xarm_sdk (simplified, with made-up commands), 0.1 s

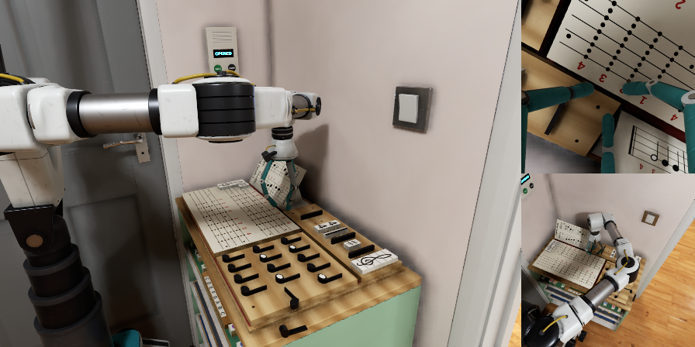R 634 -75 847, 0 1 -100, -6 100 1, 39, tips 0 -26 200, 22 13 199, -22 13 200. Base. Camera 280 -841 1249, 33 88 -34, 93 -37 -5
arm.set_servo_cartesian([634.0, -75.0, 846.6, 179.5, -0.2, -176.8])
arm.set_gripper_position(190)
arm.move_thumb(0.0, -26.2, 199.5)
arm.move_index(22.4, 13.0, 199.4)
arm.move_middle(-22.4, 12.9, 199.7)
base.move(0.0, 0.0, 0.0)

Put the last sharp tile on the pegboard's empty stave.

arm.set_servo_cartesian([655.9, -141.2, 847.3, 179.8, -0.3, -176.9])
arm.set_gripper_position(192)
arm.move_thumb(0.0, -26.2, 200.0)
arm.move_index(22.0, 13.0, 199.9)
arm.move_middle(-22.7, 13.2, 199.8)
base.move(0.0, 0.2, 0.0)
